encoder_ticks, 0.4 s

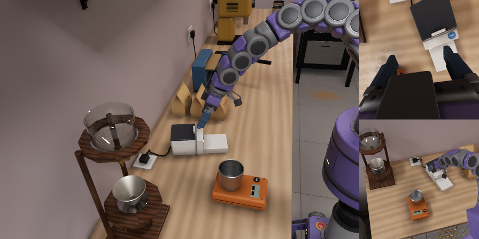R joints -22 11 20 22 -39 11 17, 658 76 203, 41 15 -90, 9 -99 -12, 94. Torso joints 180. Base. Camera 400 988 898, 30 -75 -59, -95 -31 -8
1795,2176,2275,2297,1601,2170,2242,94,180,0,0,2048

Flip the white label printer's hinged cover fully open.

1745,2201,2339,2261,1594,2177,1982,94,180,0,0,2048
